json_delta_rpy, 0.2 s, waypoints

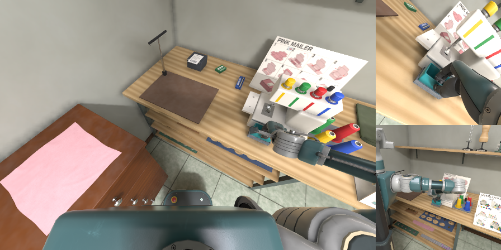R 396 -375 64, 11 -8 -99, 89 -44 14, 0, tips 15 40 124, 23 53 125, 6 52 125, -10 43 56, -22 42 51. Base. Head 0 59. Camera 119 -5 620, 52 0 -86, 0 -100 0

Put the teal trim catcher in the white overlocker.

{"arm": {"position": {"x": 0.3, "y": 0.0, "z": -0.1}, "rotation": {"roll": -0.1, "pitch": 0.0, "yaw": 0.0}, "grip": 0.01, "thumb": {"thumb_x": 0.0, "thumb_y": -2.4, "thumb_z": 0.4}, "index": {"index_x": -0.5, "index_y": 2.1, "index_z": 0.1}, "middle": {"middle_x": -0.1, "middle_y": 2.1, "middle_z": 0.4}, "ring": {"ring_x": -0.1, "ring_y": 0.2, "ring_z": -0.2}, "little": {"little_x": 0.4, "little_y": 0.0, "little_z": 0.1}}, "base": {"forward": -0.1, "left": 0.0, "turn_left": 0.0}}
